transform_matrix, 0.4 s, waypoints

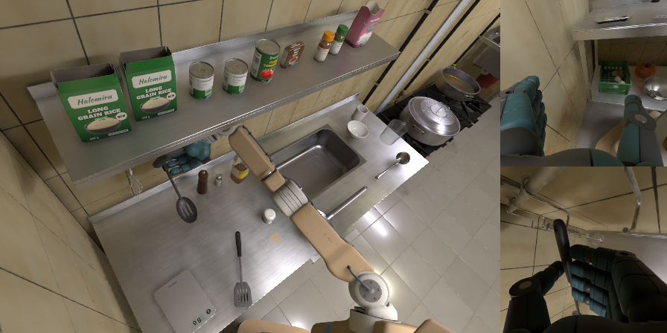R 739 -561 1279, 67 33 -67, -39 -61 -69, 12, tips 0 -50 181, 43 -12 165, 14 -12 165, -14 -12 165, -43 -12 165. L 229 223 828, 79 -43 -43, -52 -84 -12, 156, tips 0 97 180, 43 -93 183, 14 -93 183, -14 -93 183, -43 -93 183. Camera 515 -16 2130, -7 -58 -81, -97 -15 18
right matrix: 0.635 -0.391 0.666 0.739 -0.720 -0.612 0.328 -0.561 0.279 -0.688 -0.670 1.279; gripper: 0.012; thumb: 0.000 -0.050 0.181; index: 0.043 -0.012 0.165; middle: 0.014 -0.012 0.165; ring: -0.014 -0.012 0.165; little: -0.043 -0.012 0.165
left matrix: 0.314 -0.521 0.793 0.229 -0.324 -0.844 -0.426 0.223 0.892 -0.123 -0.435 0.828; gripper: 0.156; thumb: 0.000 0.097 0.180; index: 0.043 -0.093 0.183; middle: 0.014 -0.093 0.183; ring: -0.014 -0.093 0.183; little: -0.043 -0.093 0.183

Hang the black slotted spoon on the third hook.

right matrix: 0.636 -0.353 0.687 0.744 -0.718 -0.598 0.357 -0.559 0.284 -0.720 -0.633 1.273; gripper: 0.001; thumb: 0.000 -0.039 0.180; index: 0.043 -0.014 0.163; middle: 0.014 -0.014 0.163; ring: -0.014 -0.014 0.163; little: -0.043 -0.014 0.163
left matrix: 0.313 -0.521 0.794 0.229 -0.324 -0.844 -0.427 0.223 0.893 -0.124 -0.434 0.828
